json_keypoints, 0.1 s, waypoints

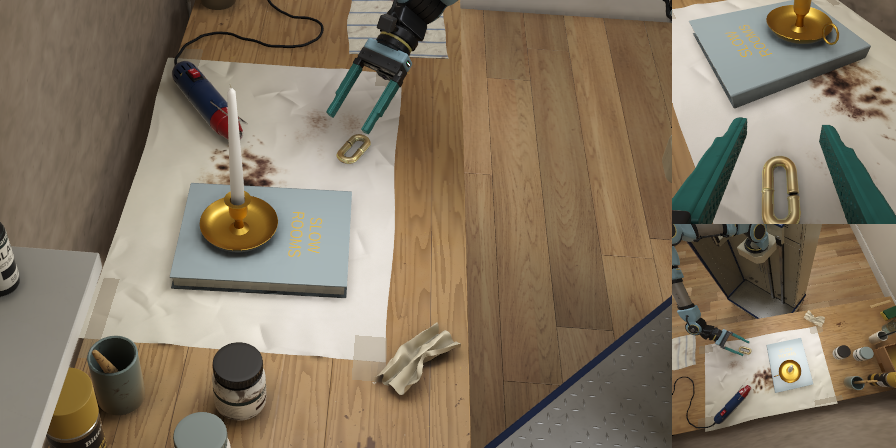R 456 -654 91, 82 19 -55, 23 -97 -1, 62. Camera 1338 293 1136, -47 -52 -71, -76 65 3
{"arm": {"points": [357.8, -677.5, 156.7, 446.4, -614.2, 91.5, 465.0, -694.3, 91.0]}}

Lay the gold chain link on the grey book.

{"arm": {"points": [338.6, -691.1, 117.8, 421.4, -621.7, 51.3, 446.0, -700.2, 51.0]}}
